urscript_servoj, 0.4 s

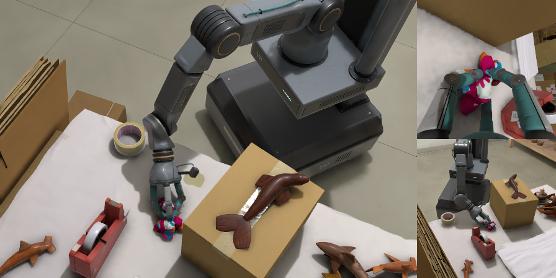R joints -10 68 86 84 57 -104, 666 294 423, 26 80 -54, 91 -1 42, 11, tips 0 -16 147, 12 7 147, -10 5 147. Torso joints 147. Camera 906 801 1708, -30 -45 -84, -89 46 7
servoj([-0.1710, 1.1859, 1.5014, 1.4577, 0.9959, -1.8153])
rq_move(235)
set_thumb([0.000, -0.016, 0.147])
set_index([0.012, 0.007, 0.147])
set_middle([-0.010, 0.005, 0.147])
set_torso([0.147])

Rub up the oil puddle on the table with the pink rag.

servoj([-0.1691, 1.1897, 1.5023, 1.4597, 0.9974, -1.8224])
rq_move(255)
set_thumb([0.000, -0.006, 0.147])
set_index([0.005, 0.002, 0.147])
set_middle([-0.001, 0.001, 0.147])
